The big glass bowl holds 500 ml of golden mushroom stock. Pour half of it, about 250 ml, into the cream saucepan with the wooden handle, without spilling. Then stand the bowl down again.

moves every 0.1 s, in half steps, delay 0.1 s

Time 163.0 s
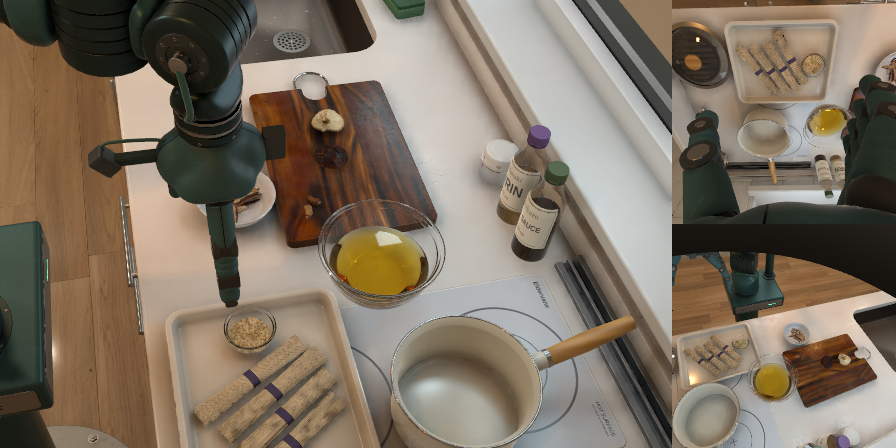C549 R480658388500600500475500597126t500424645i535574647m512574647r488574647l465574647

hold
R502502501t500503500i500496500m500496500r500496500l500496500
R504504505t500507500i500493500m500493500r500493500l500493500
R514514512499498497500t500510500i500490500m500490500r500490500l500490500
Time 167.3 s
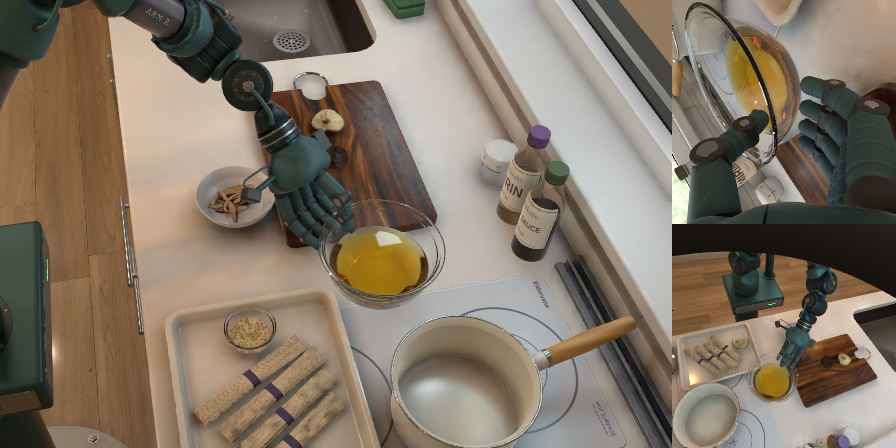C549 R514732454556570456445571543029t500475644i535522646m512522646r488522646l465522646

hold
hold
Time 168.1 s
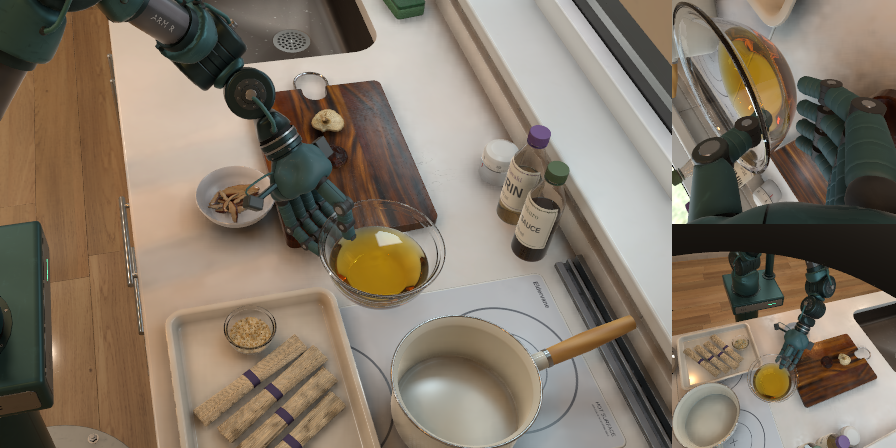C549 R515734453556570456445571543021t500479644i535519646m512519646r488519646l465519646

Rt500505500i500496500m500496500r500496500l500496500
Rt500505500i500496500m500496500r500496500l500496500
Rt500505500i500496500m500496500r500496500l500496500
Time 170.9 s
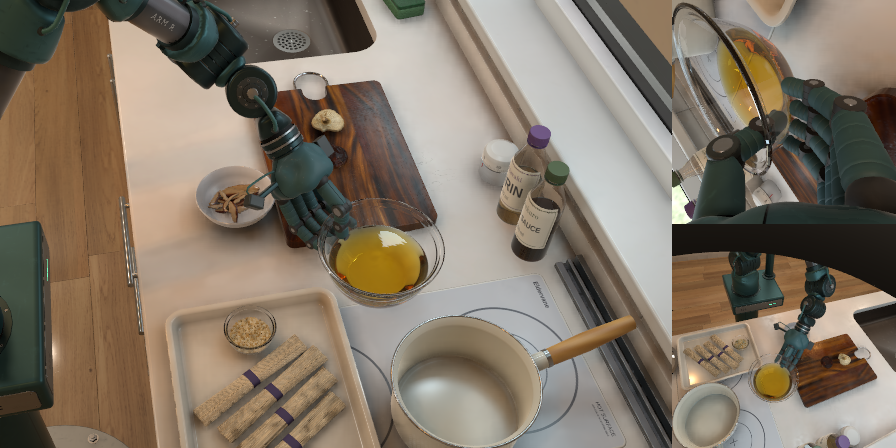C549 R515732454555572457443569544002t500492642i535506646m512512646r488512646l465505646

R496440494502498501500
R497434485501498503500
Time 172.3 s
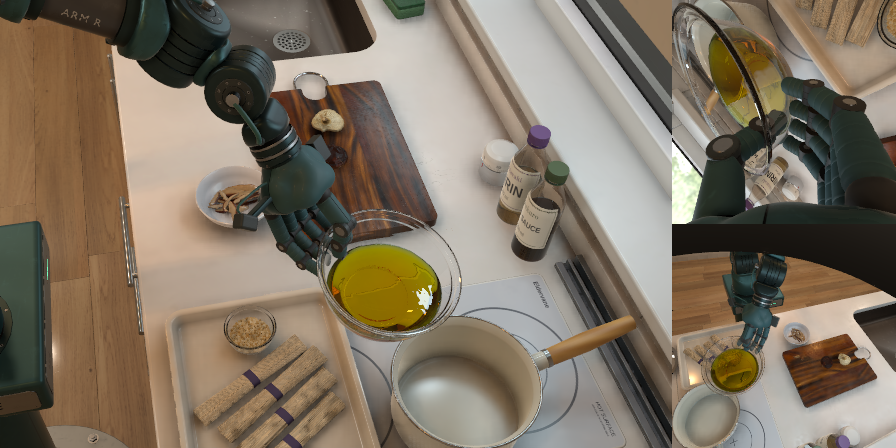C549 R511701416546584472428554543002t500492643i535506646m512512646r488511646l465505645

R499488488
R499492497498500499500
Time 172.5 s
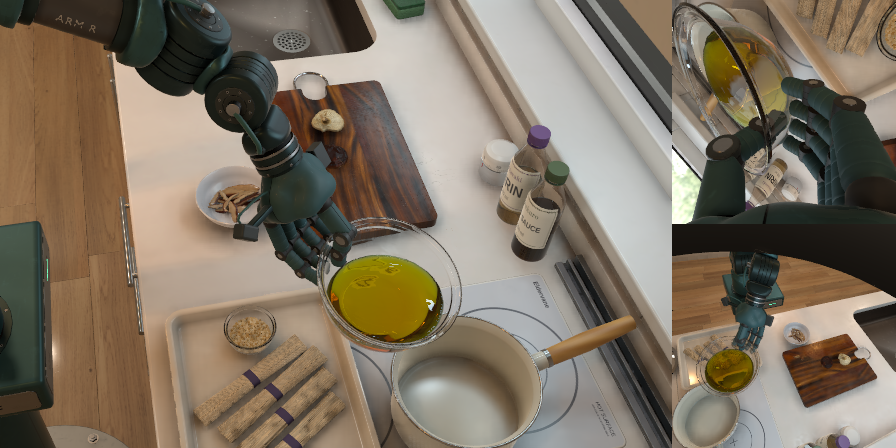C549 R511700415545585473427552544001t500492643i535506646m512512646r488511646l465505645

hold
hold
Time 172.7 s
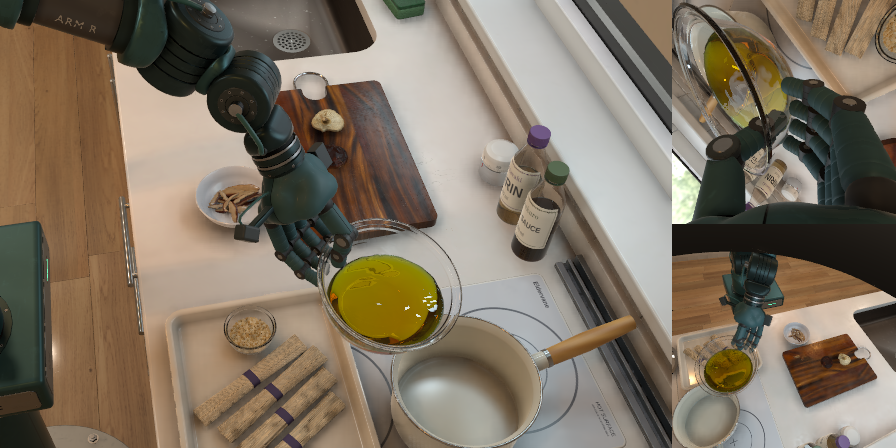C549 R511700414544586473426552544002t500492643i535506646m512512646r488511646l465505645

hold
hold
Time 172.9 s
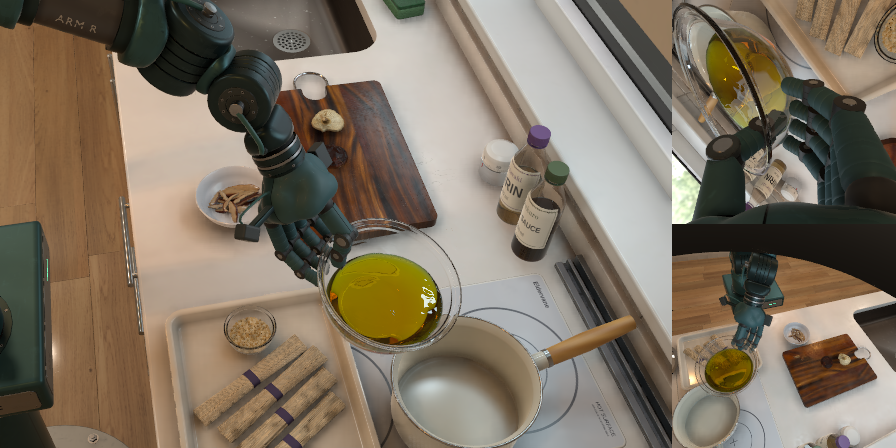C549 R511700415544586473426552544001t500492643i535506646m512512646r488511646l465505645

hold
R500498500
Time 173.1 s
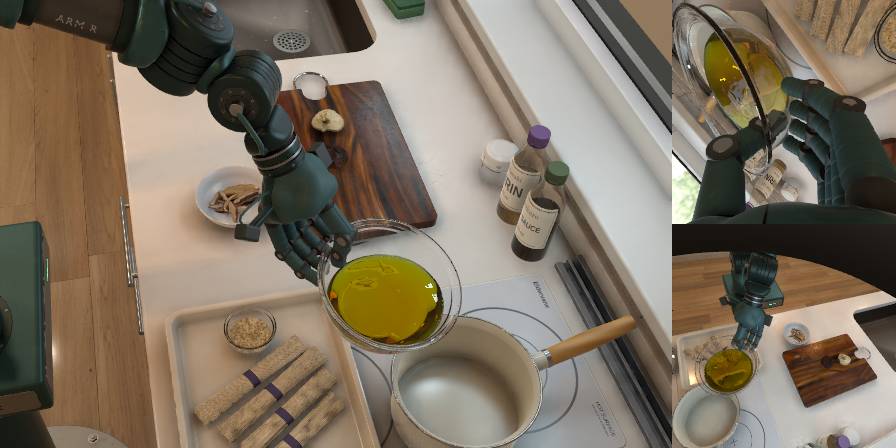C549 R511700415544586473426552544001t500492643i535506646m512512646r488511646l465505645

hold
hold
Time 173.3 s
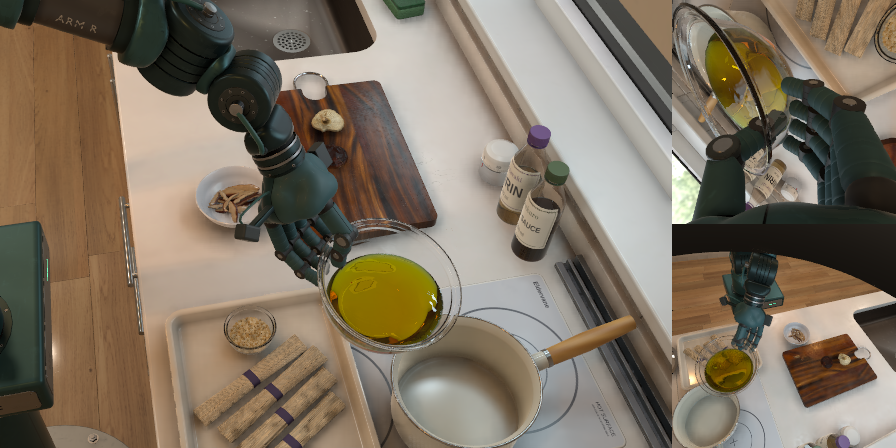C549 R511701415544586473426552544001t500492643i535506646m512512646r488511646l465505645

hold
Rt500518491l500489495
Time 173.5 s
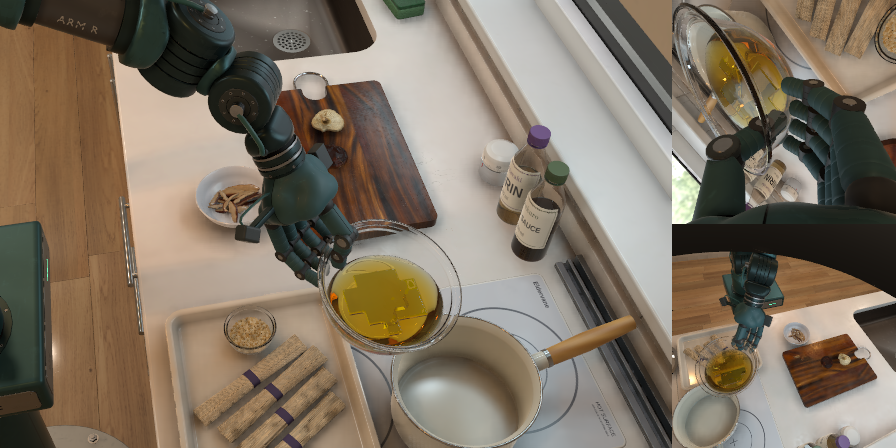C549 R511701415544586473426552544002t500492643i535506646m512512646r488511646l465505645

hold
R500494500499500497500
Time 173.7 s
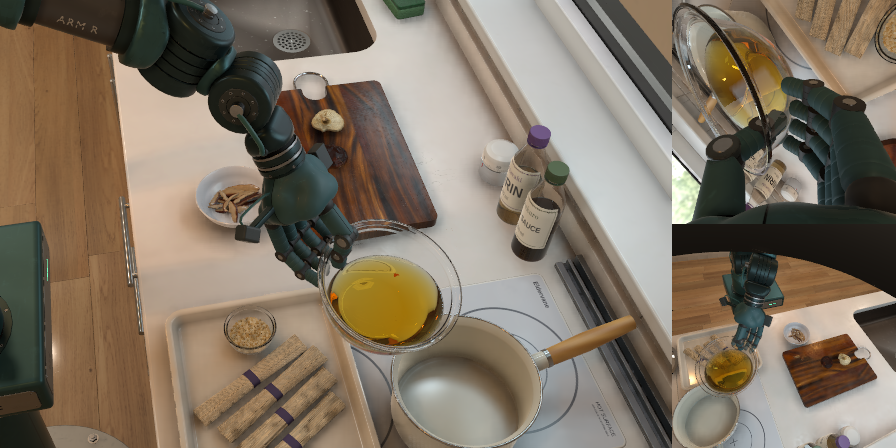C549 R511701415544586473426552544002t500491643i535506646m512512646r488511646l465505645

R506490496500500500500
R516486490503500504500
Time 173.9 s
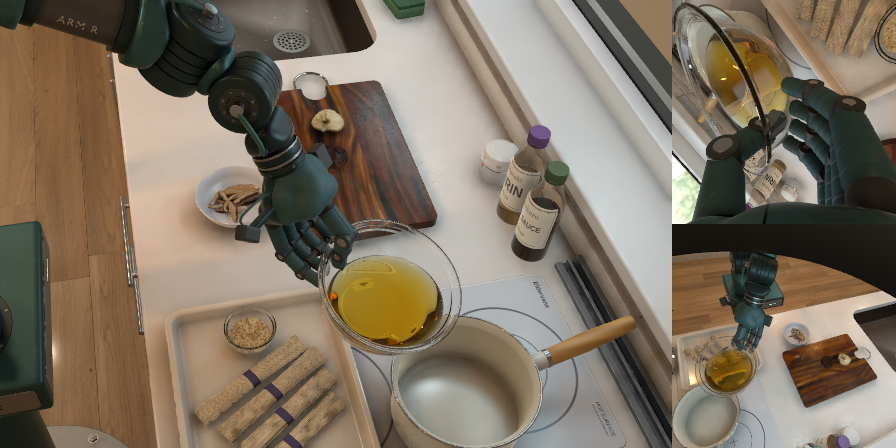C549 R512701414544586474426551544002t500491643i535506646m512512646r488511646l465505646

R532484481505500507500
R545486469506500510500
